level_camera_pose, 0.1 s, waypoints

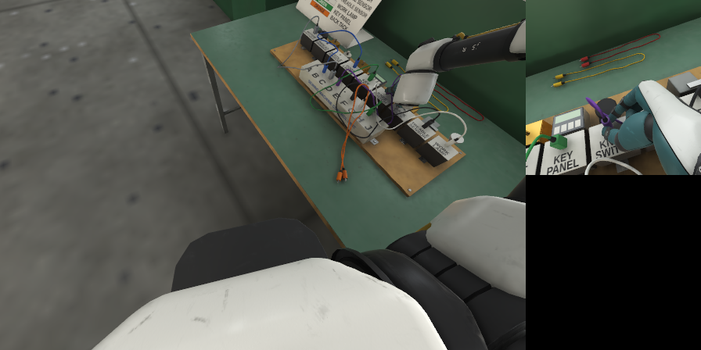R 474 440 525, -10 68 73, 99 12 2, 1, tips 16 35 124, 16 58 126, 6 45 63, -11 43 56, -22 42 51. Base. Head -12 57. Camera 524, 3 92 40, 100 -3 0
R618610381490568573599512502001t500500500i500500500m500500500r500500500l500500500 B500500500 E500500

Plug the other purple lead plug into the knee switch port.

R618610381490568573599512502009t500494500i499507500m500500501r501500500 B499500500
